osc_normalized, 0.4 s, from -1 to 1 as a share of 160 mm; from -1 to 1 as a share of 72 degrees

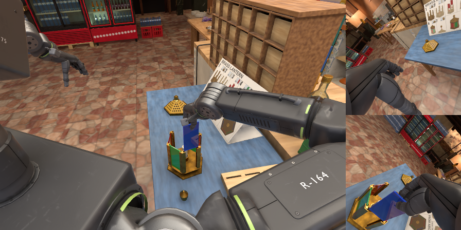R 471 -111 266, 11 4 -99, 72 68 11, 0, tips 13 33 104, 20 45 105, 5 45 105, -9 35 47, -18 35 43. L 477 338 386, 0 0 -100, -100 0 0, 81, tips 13 10 103, 18 -89 104, 3 -90 105, -11 -90 102, -24 -88 86. Base. Camera 0 -252 683, 73 32 -60, 36 -93 -6

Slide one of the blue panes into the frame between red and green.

[-0.002, 0.004, -0.062, 0.000, 0.000, 0.000, 0.99, 0.000, 0.000, 0.000, -0.005, -0.004, -0.006, 0.000, 0.000, 0.000, 0.000, 0.000, 0.000, 0.000, 0.000, 0.000, 0.000, 0.000, 0.000, 0.000, 0.000, 0.000, -1.00, 0.000, 0.000, 0.000, 0.000, 0.000, 0.000, 0.000, 0.000, 0.000, 0.000, 0.000, 0.000, 0.000, 0.000, 0.000, 0.000, 0.000, 0.000]
